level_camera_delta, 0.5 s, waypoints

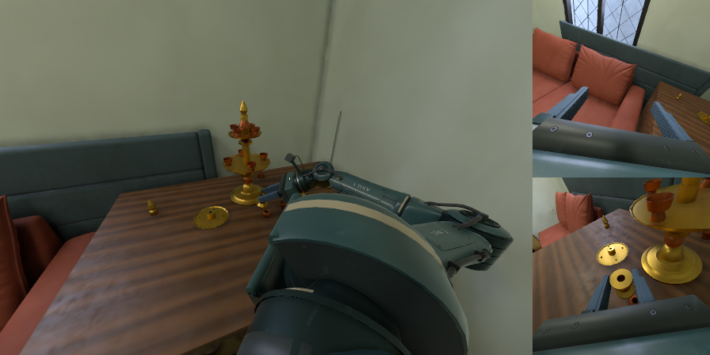R -9 340 500, -87 47 17, 19 0 98, 37. L -528 105 -197, -61 29 73, 77 0 64, 110. Base. Head -66 29. Camera 442, 0 48 88, 100 0 0

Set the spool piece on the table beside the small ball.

R458538450500478500463 L500500500 B500500500 E501500
